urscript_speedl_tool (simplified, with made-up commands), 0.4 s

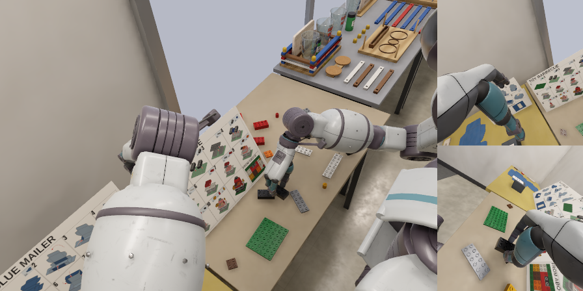R 93 972 657, 0 100 -2, -73 -1 -68, 11, tips 22 37 153, 23 82 154, 9 54 81. L -195 547 408, 0 100 0, 77 0 -64, 119, tips 22 14 152, 30 -130 154, 6 -130 154. Base. Camera 1052, -9 74 67, 99 12 0

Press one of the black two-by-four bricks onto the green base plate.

right: speedl(in_tool([0.109, 0.257, 0.007, 0.01, 0.03, -0.23]), a=5)
right: rq_move(255)
right: set_thumb([0.000, 0.000, 0.000])
right: set_index([0.000, 0.000, 0.000])
right: set_middle([0.000, 0.003, -0.003])
left: speedl(in_tool([0.000, 0.000, 0.000, 0.00, 0.00, 0.00]), a=5)
left: rq_move(0)
left: set_thumb([0.000, 0.000, 0.000])
left: set_index([0.000, 0.000, 0.000])
left: set_middle([0.000, 0.000, 0.000])
set_base([0.000, 0.000, 0.000])
